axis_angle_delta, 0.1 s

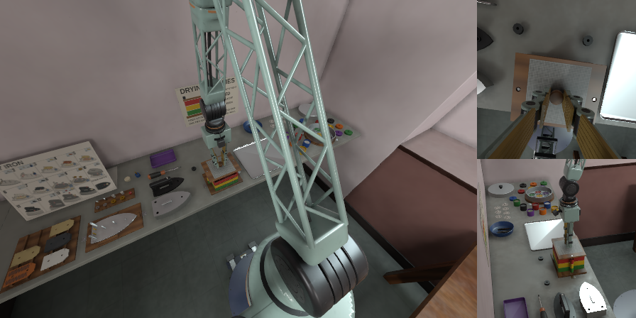R 602 -2 159, 0 0 -100, 0 -100 0, 26. Base. Head -28 49. Camera 49 174 838, 58 -31 -75, -47 -88 0

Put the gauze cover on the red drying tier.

position: 0.0 0.0 -0.9; gripper: 1.6
head: 0.1 -0.1
